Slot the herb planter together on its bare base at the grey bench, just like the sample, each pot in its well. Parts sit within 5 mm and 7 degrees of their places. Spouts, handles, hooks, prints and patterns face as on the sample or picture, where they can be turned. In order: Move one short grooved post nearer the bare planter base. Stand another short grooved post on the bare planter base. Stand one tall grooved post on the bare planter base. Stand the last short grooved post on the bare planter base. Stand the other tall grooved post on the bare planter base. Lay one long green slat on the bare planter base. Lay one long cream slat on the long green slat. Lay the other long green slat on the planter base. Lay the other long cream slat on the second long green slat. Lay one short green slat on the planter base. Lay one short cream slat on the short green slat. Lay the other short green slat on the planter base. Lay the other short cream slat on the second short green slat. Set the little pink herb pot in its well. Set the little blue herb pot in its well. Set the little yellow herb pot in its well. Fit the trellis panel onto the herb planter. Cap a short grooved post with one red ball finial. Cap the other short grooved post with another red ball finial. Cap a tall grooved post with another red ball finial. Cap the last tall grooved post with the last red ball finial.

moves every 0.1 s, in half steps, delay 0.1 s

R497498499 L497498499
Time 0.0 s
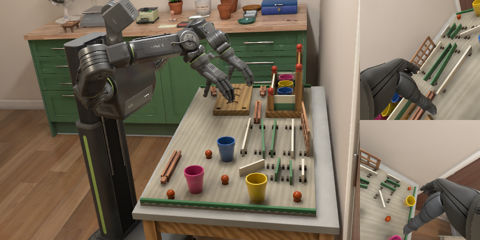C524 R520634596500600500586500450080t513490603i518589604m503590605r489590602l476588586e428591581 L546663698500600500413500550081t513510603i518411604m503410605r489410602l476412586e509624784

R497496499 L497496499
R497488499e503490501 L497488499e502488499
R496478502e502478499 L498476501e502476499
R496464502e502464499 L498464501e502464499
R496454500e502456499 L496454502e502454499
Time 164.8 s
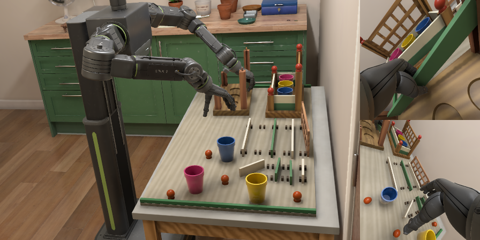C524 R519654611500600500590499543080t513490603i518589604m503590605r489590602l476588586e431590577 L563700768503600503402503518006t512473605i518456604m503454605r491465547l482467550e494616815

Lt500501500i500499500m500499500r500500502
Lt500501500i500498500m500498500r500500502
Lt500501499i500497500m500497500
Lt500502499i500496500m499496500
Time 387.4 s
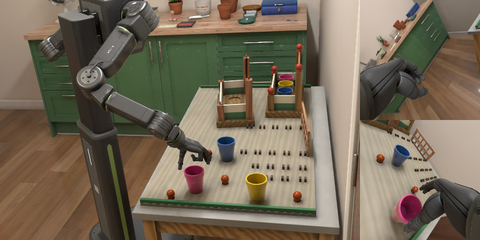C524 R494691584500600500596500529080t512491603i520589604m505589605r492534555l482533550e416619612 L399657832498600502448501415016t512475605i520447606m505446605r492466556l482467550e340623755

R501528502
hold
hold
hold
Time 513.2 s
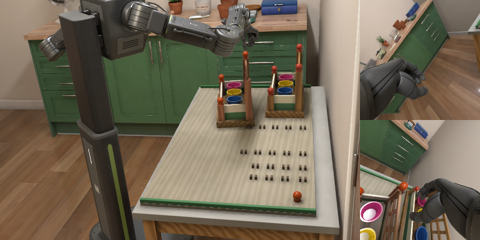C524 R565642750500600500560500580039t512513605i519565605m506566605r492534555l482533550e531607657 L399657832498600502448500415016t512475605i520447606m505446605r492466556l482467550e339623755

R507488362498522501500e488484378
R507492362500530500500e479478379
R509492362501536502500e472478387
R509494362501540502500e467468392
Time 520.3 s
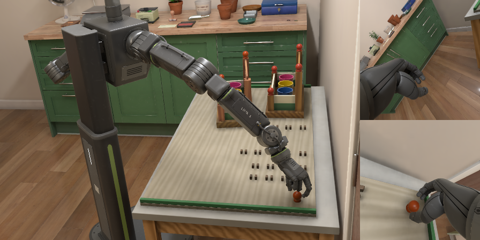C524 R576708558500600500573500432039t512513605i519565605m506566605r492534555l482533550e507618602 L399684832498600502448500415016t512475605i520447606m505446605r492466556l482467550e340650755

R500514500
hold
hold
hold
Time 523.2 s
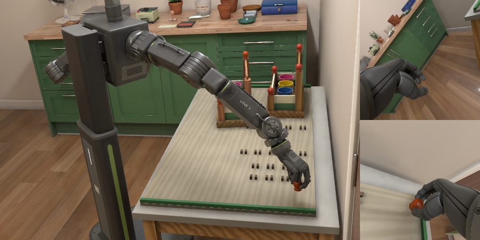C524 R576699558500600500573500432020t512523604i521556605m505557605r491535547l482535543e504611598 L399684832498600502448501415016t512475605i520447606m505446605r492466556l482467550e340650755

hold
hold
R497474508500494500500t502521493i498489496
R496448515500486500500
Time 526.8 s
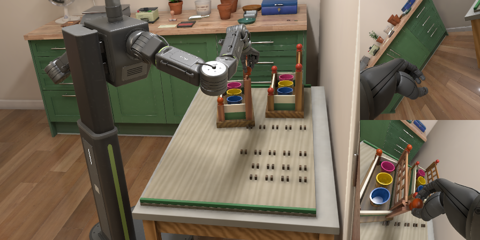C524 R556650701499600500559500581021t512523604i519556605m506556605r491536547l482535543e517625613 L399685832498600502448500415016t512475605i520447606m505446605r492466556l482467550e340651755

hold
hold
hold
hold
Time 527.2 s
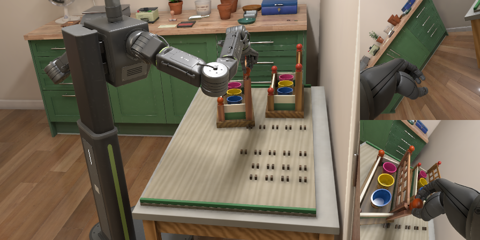C524 R556651703499600501558500581021t512523604i519556605m506556605r491536547l482535543e518626615 L399685832498600502448500415016t512475605i520447606m505446605r492466556l482467550e340651755

hold
R498498496
hold
R500498496
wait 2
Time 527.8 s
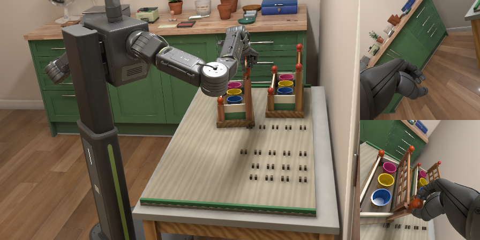C524 R556651702499600501558500581021t512523604i519556605m506556605r491536547l482535543e518626615 L399685832498600502448500415016t512475605i520447606m505446605r492466556l482467550e340651755

hold
R497500499
R496504500503498501500
R496506502
R496508502
R498510501501500502500
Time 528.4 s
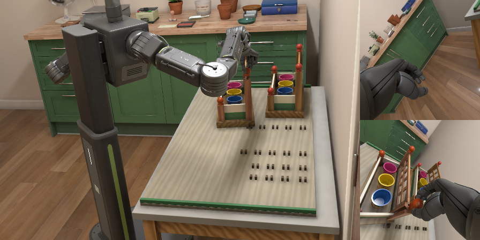C524 R556652702499600502557499582021t512523604i519556605m506556605r491536547l482535543e517626614 L399685832498600502448500415016t512475605i520447606m505446605r492466556l482467550e340651755

R497512499
R499512498
R500510500
R499512503
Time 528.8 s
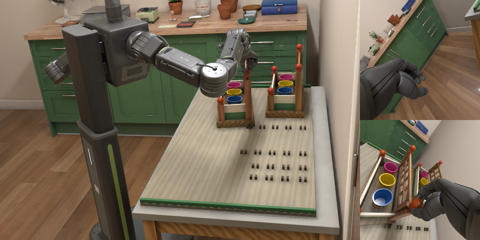C524 R555654702498600502557500582021t512523604i519556605m506556605r491536547l482535543e517627614 L399685832498600502448500415016t512475605i520447606m505446605r492466556l482467550e340651755

R499514503
R501516502
R500500500
R499498498
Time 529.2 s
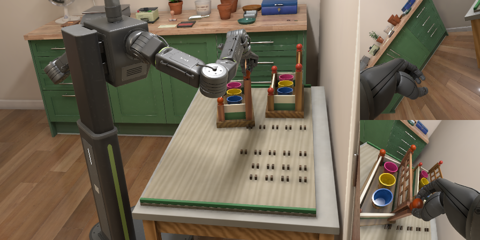C524 R555655703498600502557499582021t512523604i519556605m506556605r491536547l482535543e517627614 L399685832498600502448500415016t512475605i520447606m505446605r492466556l482467550e340651755

hold
hold
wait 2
Rt503520494i499490497m499491497
Rt501509498i499495499m500496499
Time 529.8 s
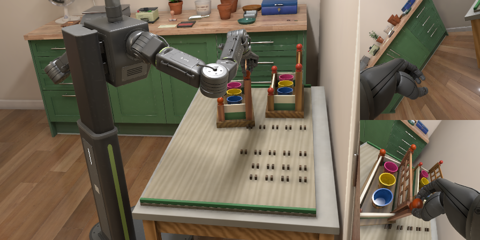C524 R555655703498600502557500582021t512522604i519556605m505557605r491536547l482535543e517627614 L399685832498600502448500415016t512475605i520447606m505446605r492466556l482467550e340651755

R498498496t500499500i500501500m501500500
Rm501501500
Rt500499500i500502500m500502500
Rt500498500i500502500m500502500
Rt500497500i499503500m500503500
hold
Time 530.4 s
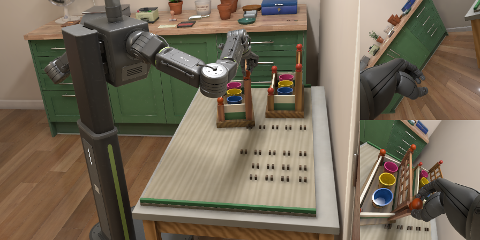C524 R555655702498600502557500582027t512520604i520559605m506560606r491536547l482535543e517627614 L399685832498600502448500415016t512475605i520447606m505446605r492466556l482467550e340651755

Ri500501500m500501500r500500501l500500501
Rm499500500r500497503l500498504
Ri501500500r500498505l500499503
R498490501r500499503l501498503
R497480499r500500502l501499504
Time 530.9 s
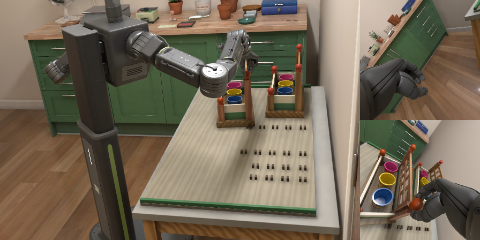C524 R555655702498600502557500582030t512518604i520560606m505561606r492533551l482533546e517627614 L399685832498600502448500415016t512475605i520447606m505446605r492466556l482467550e340651755

R497470499t501500500r500500502
R499468498
R500476500r500500502
R498486501r500500502
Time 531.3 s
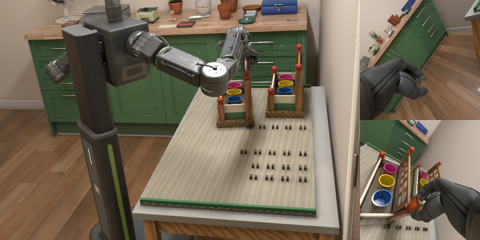C524 R555651702498600502558500582030t513518604i520560606m505561606r492533553l482532549e518626615 L399685832498600502448500415016t512475605i520447606m505446605r492466556l482467550e340651755

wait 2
Rr500500501l500500501
Rt500501500i500498500m500498500
R499500498499500498500t500507500i500493500m500493500
Rt500512500i500489500m500488500e501490497
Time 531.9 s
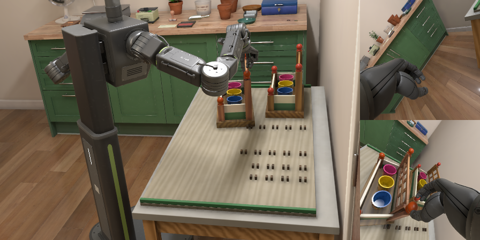C524 R555649703498600502557500582030t513518604i520560606m505561606r492533555l482532550e518626615 L399685832498600502448500415016t512475605i520447606m505446605r492466556l482467550e340651755

R499498498497500497500t500509498i500495499m500495498l500501499
R499498498497500497500t500499500i500498500m500498500
R499500498498500496500t500501500i500498500m500498500e501488497
R497506499t501509497i499494498m500495498r500500499
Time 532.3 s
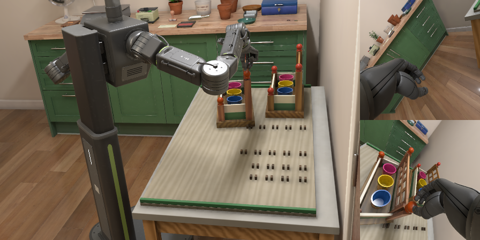C524 R556649702499600500558500582012t513527604i520552605m505552605r492533555l482533550e518625615 L399685832498600502448500415016t512475605i520447606m505446605r492466556l482467550e340651755

R497506499t500499501i500499500m500499500r500501500l500500501
Rt500501501i500500501m500499501
R499502498t501512496i499494498m500494498r500500499l501500499
Rt500499500i500499500m500499500r500499500l501500500
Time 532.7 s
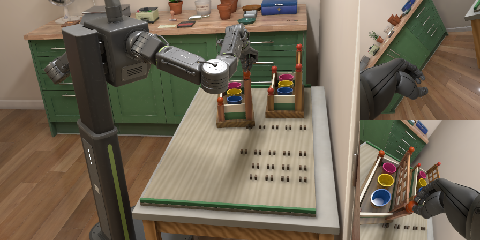C524 R555650702500600500558500582009t513528604i520550605m505550605r492534555l482533550e518624614 L399685832498600502448500415016t512475605i520447606m505446605r492466556l482467550e340651755

Rt499498501
Rt499494502r500500501
Rm500502501
hold
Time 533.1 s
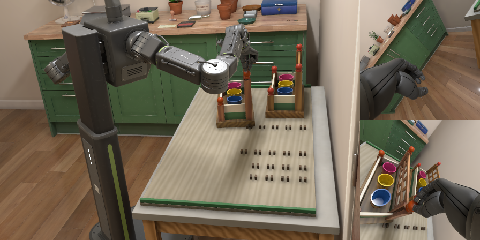C524 R556650702500600500558500582007t512529604i520549605m505549605r492534556l482533550e518623614 L399685832498600502448500415016t512475605i520447606m505446605r492466556l482467550e340651755

R498504501m500501501
R498510501m500501501
R498514501
R500520500m500502501
R501520502m500503501
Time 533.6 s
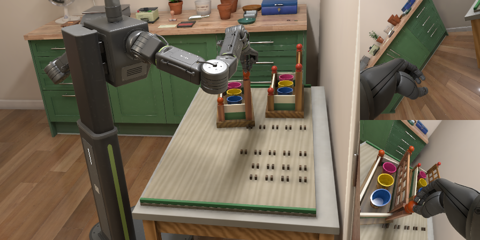C524 R556651703501600501558499582006t512530604i520549605m505548604r492534556l482533550e518624614 L399685832498600502448500415016t512475605i520447606m505446605r492466556l482467550e340651755

R499522503m500503502
R500520504
R502522504
R503522501t501501501m500498500
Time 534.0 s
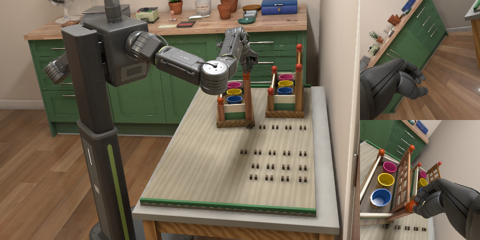C524 R555653703501600501558499582009t512529604i520550606m505552607r492534556l482533550e518625615 L399685832498600502448501415016t512475605i520447606m505446605r492466556l482467550e340651755

R502524499m500497499
R502526499
R502530499m500495498
hold
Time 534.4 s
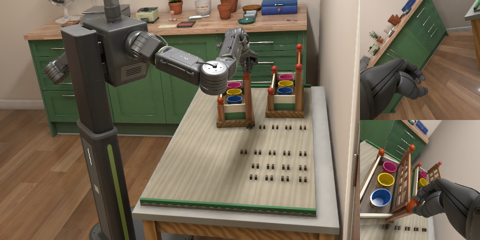C524 R556654704501600501558499582016t512524606i520552606m505554607r492534556l482533550e518625615 L399685832498600502448501415016t512475605i520447606m505446605r492466556l482467550e340651755

R501522497t502508499i500496499m501493498
R499522498t502511498i499495499m501492498
Rt502514497i499493498
Rt502516496m499491497
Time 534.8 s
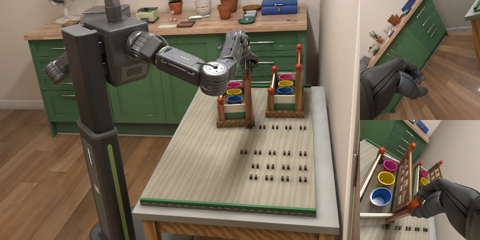C524 R556656704501600501558499582021t512520607i521553606m506554607r492534556l482533550e518626615 L399685832498600502448500415016t512475605i520447606m505446605r492466556l482467550e340651755

Rt502518495i498492497m499490496
Rt503519495i498491497m499489496
R502500499500500500500t503519494i497492497m499490495
R501492497t503516495i498496498m499494496
R501480497498500501500t503517494i498496497
R499466498t503518494i498496497m500495496
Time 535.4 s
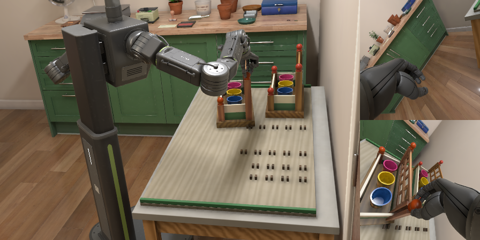C524 R556655703500600500558500582020t513521605i521555606m505554606r492534556l482533550e518626615 L399685832498600502448500415016t512475605i520447606m505446605r492466556l482467550e340651755

R499456498t502517494m500495496
R499466498
R500480500501500502500t499496502i500503502m500503502
Rt498489504i501504502m500505503
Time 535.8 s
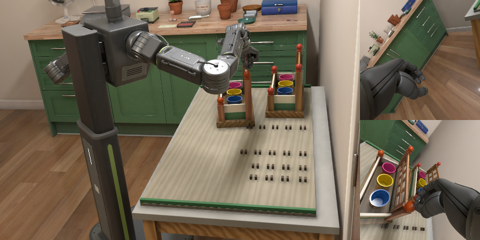C524 R556649703500600500558500582000t515537600i519550603m505549602r492534556l482533550e519624616 L399685832498600502448500415016t512475605i520447606m505446605r492466556l482467550e340651755

Rt498488504i501504502m500505503
hold
R497498497t499498501i501500500m500500501
R495494485t500504501i500495500m500495500
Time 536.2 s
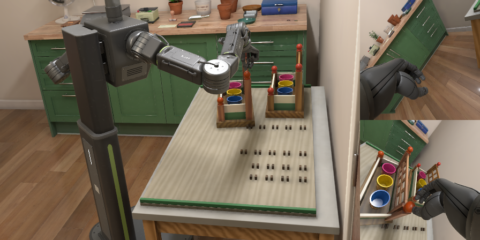C524 R556649703499600500558501582016t513525604i520554605m505554605r492534556l482533550e519624616 L399685832498600502448500415016t512475605i520447606m505446605r492466556l482467550e340651755

R492488464
R486496436505508502500t500504500i500495500m500495500
R478510415511518504500t500507498i500497499m500496499r500500499
R469538413518526505500t500501500i500499500m500499500r500501500
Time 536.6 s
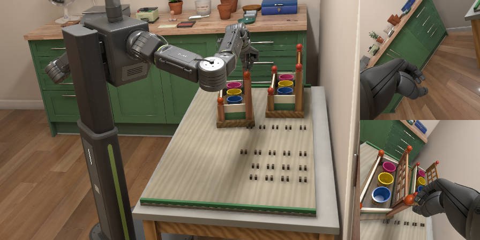C524 R555648696499600502560499580006t513530605i520549605m505549605r492534556l482533550e516620610 L399685832498600502448500415016t512475605i520447606m505446605r492466556l482467550e340651755

R461564425520530506500r500501500
R459586444520530506500r500500501
R459598459520528506500
R461606474518526505500
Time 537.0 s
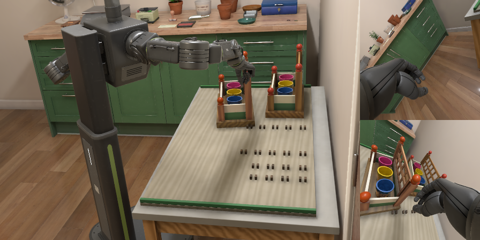C524 R548660684498599514573492568005t513530605i520549605m505548605r492534556l482533550e503598598 L399685832498600502448501415016t512475605i520447606m505446605r492466556l482467550e340651755

R462610485518524505500
R464612494517524503500r500500499
R468612502518524501500
R470612512517524499500
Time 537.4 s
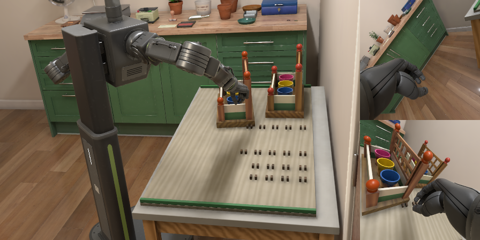C524 R542680681498597525583488554005t513530605i520549605m505548605r492534556l482533550e502600597 L399685832498600502448500415016t512475605i520447606m505446605r492466556l482467550e340651755

R473610519517524499500
R479606530513520499500
R484600536511514499500
R490582540
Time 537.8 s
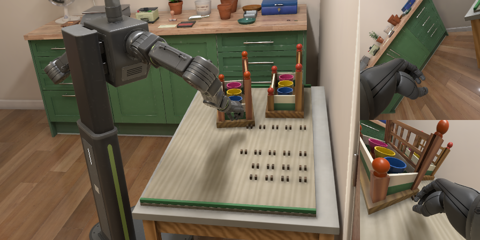C524 R538699685502594534589483542005t513530605i520549605m505548605r492534555l482533550e506615601 L399685832498600502448500415016t512475605i520447606m505446605r492466556l482467550e340651755

R494562536
R496538524
hold
R499504503
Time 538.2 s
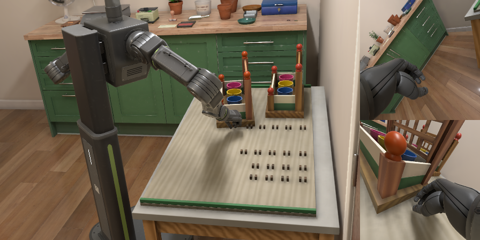C524 R537710691503593536590482539005t513530605i520549605m505548605r492534555l482533550e509628606 L399685832498600502448500415016t512475605i520447606m505446605r492466556l482467550e340651755

hold
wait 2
R501500506
R503500512500502500500
R503500516
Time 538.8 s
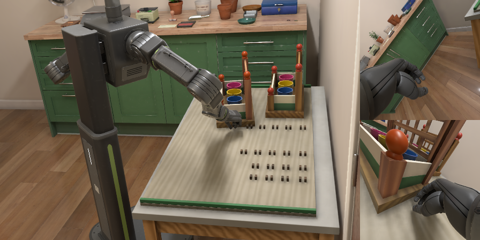C524 R537710692503593535590482539005t513530605i520549605m505548605r492534555l482533550e509630607 L399685832498600502448500415016t512475605i520447606m505446605r492466556l482467550e340651755

R503500516
R501500517
R502500519
R501500522
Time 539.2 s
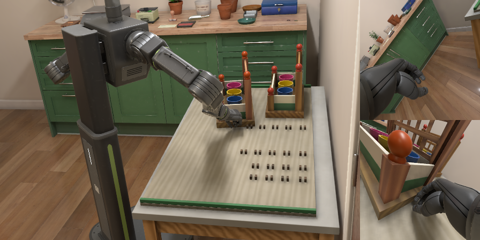C524 R538711695503594535591482539005t513530605i519547605m505548605r492534555l482533550e510632609 L399685832498600502448500415016t512475605i520447606m505446605r492466556l482467550e340651755

R500498529
R499498536i502505502
R497498541i502508503e514516525
R496498544i503512504
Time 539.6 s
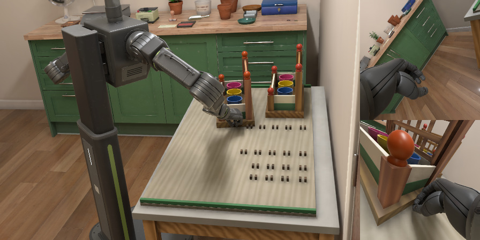C524 R539711697504594535591482538001t513530605i518540602m505548605r492534555l482533550e511633610 L399684831498600502448501415016t512475605i520447606m505446605r492466556l482467550e340651755

R499498540i504514505
R501498530i505516505
Ri505518505
Ri506520505
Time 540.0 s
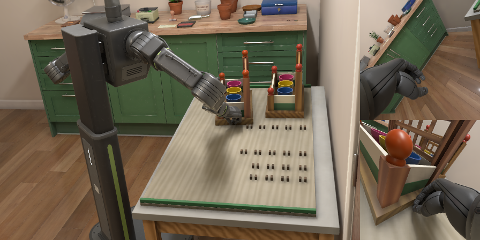C524 R538711702503594535591482538001t513530605i518539602m505548605r492534555l482533550e512636614 L399684832498600502448501415016t512475605i520447606m505446605r492466556l482467550e340651755

Ri506521505
Ri506521505
Ri505521505
R502498508i505521504
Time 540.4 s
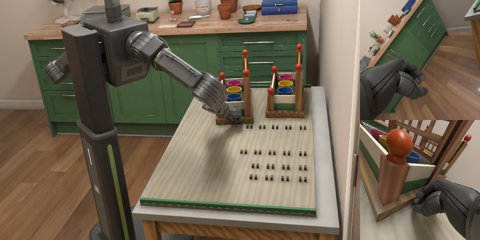C524 R538711703503594535591482539003t513530605i520544604m505548605r492534555l482533550e513636614 L399684832498600502448501415016t512475605i520447606m505446605r492466556l482467550e340651755

Ri504521504
Ri504519503
Ri504518502
hold
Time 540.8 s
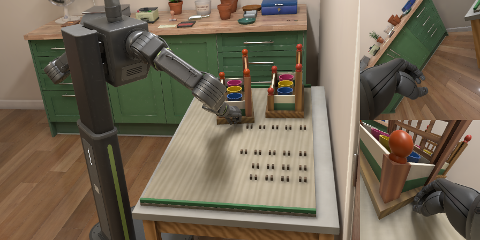C524 R538711703503594535591482539006t513530605i520550606m505548605r492534555l482533550e513636614 L399684832498600502448501415016t512475605i520447606m505446605r492466556l482467550e340651755

hold
Ri503514502
Ri503512502
hold
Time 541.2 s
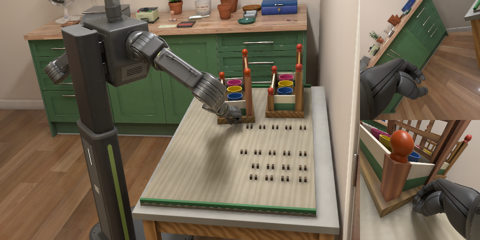C524 R538711703503594535591482539008t513530605i521553606m505548605r492534555l482533550e513636614 L399685832498600502448501415016t512475605i520447606m505446605r492466556l482467550e340651755

Ri503509501
Ri502508501
Ri502506501
Ri502505501
Ri501503501
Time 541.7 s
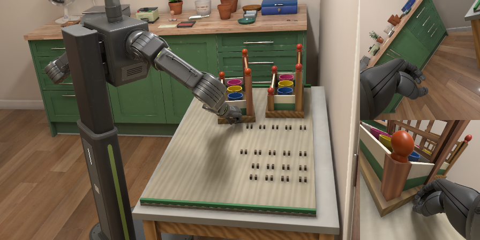C524 R538711703503594535591482539008t513530605i521554607m505548605r492534555l482533550e513636614 L399685832498600502448500415016t512475605i520447606m505446605r492466556l482467550e340651755

Ri501502501
Ri501501500
R499498507i501500500
R499498512i500499500
R498498519i500498500
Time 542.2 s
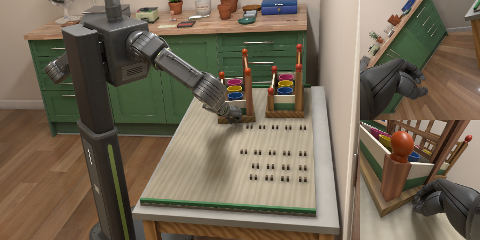C524 R538711704503594535591482538007t513530605i521552606m505548605r492534555l482533550e513636614 L399685832498600502448500415016t512475605i520447606m505446605r492466556l482467550e340651755

R496498524i500499500
R496500529i501500500
R494500534
R493500538i502505501
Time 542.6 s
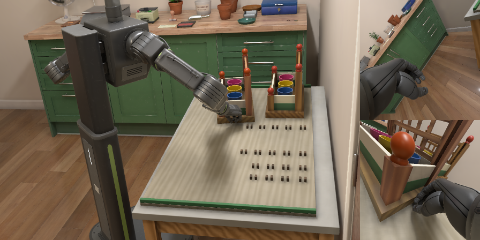C524 R539711707504594535591482538002t513530605i518543604m505548605r492534555l482533550e514638616 L399684831498600502448501415016t512475605i520447606m505446605r492466556l482467550e340651755

R493498541i503509502
R492498545i504512504
R494498545i504515505
R495498542i505516505
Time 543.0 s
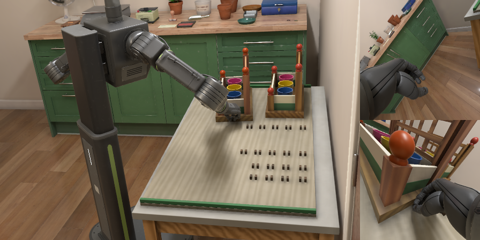C524 R538711712503594535591482538001t513530605i518540602m505548605r492534555l482533550e514640619 L399684831498600502448501415016t512475605i520447606m505446605r492466556l482467550e340651755

R498498538i505518505
R498498538i505519505
R498498538i505521505
R498498534i506522505
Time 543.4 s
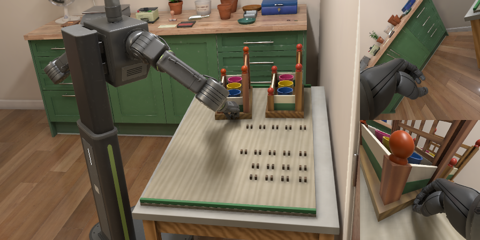C524 R537711717503594535591482538002t513530605i519541603m505548605r492534555l482533550e515644624 L399684831498600502448501415016t512475605i520447606m505446605r492466556l482467550e340651755

Ri506523505
Ri506523504
Ri506523504
Ri505523504
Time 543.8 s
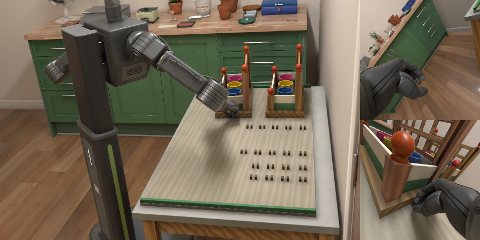C524 R537711719503594535591483539004t513530605i520546604m505548605r492534555l482533550e516645625 L399684832498600502448501415016t512475605i520447606m505446605r492466556l482467550e340651755

hold
Ri505521503
R502492495t500494500i504526501m500506500
R503484472t500489500i504531498m500512500
